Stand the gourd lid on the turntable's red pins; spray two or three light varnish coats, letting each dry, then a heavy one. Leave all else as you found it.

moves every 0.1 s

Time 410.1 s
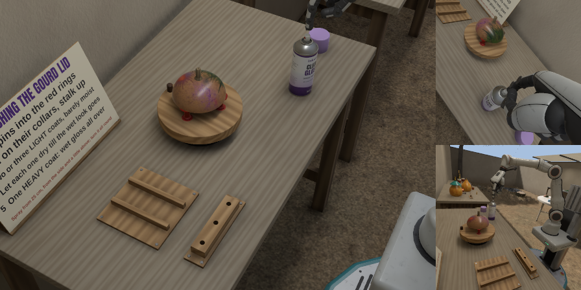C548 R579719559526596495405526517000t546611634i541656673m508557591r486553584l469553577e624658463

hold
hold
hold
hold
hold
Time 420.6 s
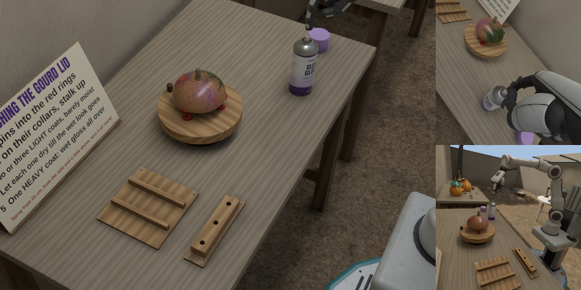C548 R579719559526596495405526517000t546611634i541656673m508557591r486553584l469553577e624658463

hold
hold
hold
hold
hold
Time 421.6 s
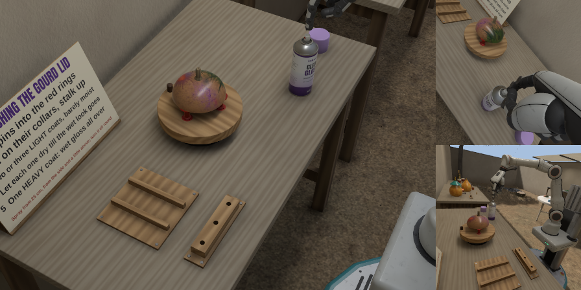C548 R579719559526596495405526517000t546611634i541656673m508557591r486553584l469553577e624658463

hold
hold
hold
hold
hold
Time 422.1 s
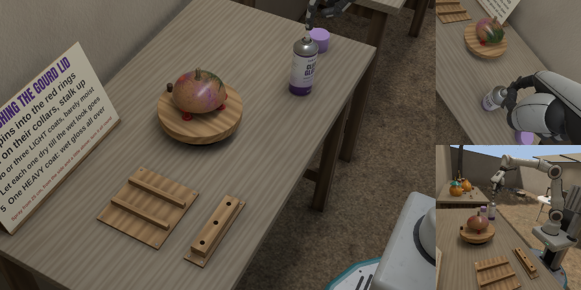C548 R579719559526596495405526517000t546611634i541656673m508557591r486553584l469553577e624658463

hold
hold
hold
hold
hold
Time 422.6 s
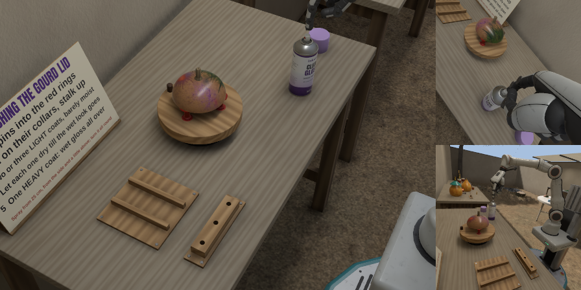C548 R579719559526596495405526517000t546611634i541656673m508557591r486553584l469553577e624658463

hold
hold
hold
hold
hold
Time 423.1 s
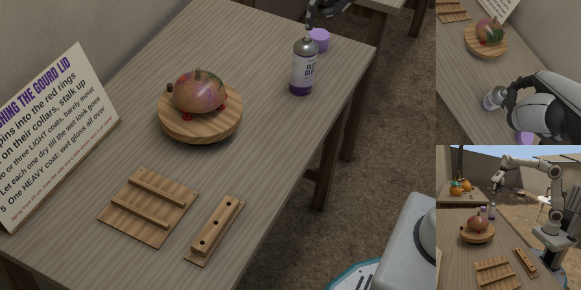C548 R579719559526596495405526517000t546611634i541656673m508557591r486553584l469553577e624658463

hold
hold
hold
hold
hold
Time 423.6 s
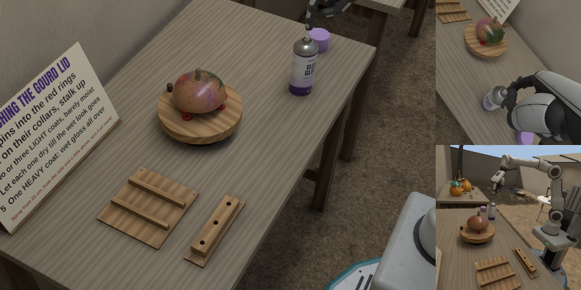C548 R579719559526596495405526517000t546611634i541656673m508557591r486553584l469553577e624658463

hold
hold
hold
hold
hold
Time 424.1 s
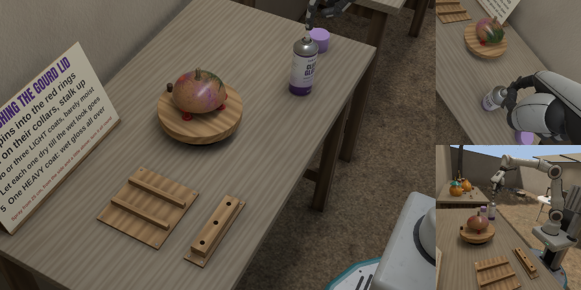C548 R579719559526596495405526517000t546611634i541656673m508557591r486553584l469553577e624658463

hold
hold
hold
hold
hold
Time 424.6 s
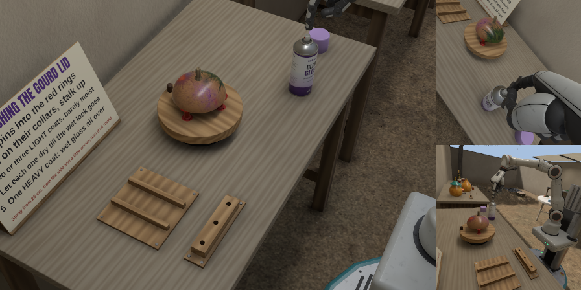C548 R579719559526596495405526517000t546611634i541656673m508557591r486553584l469553577e624658463

hold
hold
hold
hold
hold
